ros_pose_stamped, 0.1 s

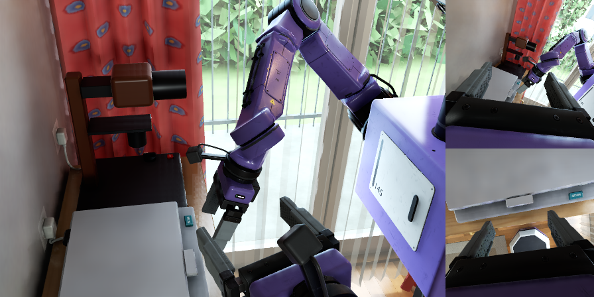R 482 -20 183, 37 0 -93, 0 -100 0, 94. L 482 262 425, 27 -96 -7, -96 -27 8, 94. Camera 574 640 770, -14 -84 -53, -99 16 1
right_pose: {position: {x: 0.4823, y: -0.0198, z: 0.1826}, orientation: {x: -0.982, y: 0.001, z: -0.187, w: 0.002}}
right_gripper: {position: 0.0938}
left_pose: {position: {x: 0.4822, y: 0.2620, z: 0.4252}, orientation: {x: 0.600, y: -0.417, z: 0.525, w: 0.436}}
left_gripper: {position: 0.0940}

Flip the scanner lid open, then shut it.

right_pose: {position: {x: 0.4754, y: -0.0201, z: 0.2002}, orientation: {x: -0.983, y: 0.000, z: -0.184, w: 0.001}}
left_pose: {position: {x: 0.4826, y: 0.2621, z: 0.4249}, orientation: {x: 0.601, y: -0.417, z: 0.525, w: 0.435}}
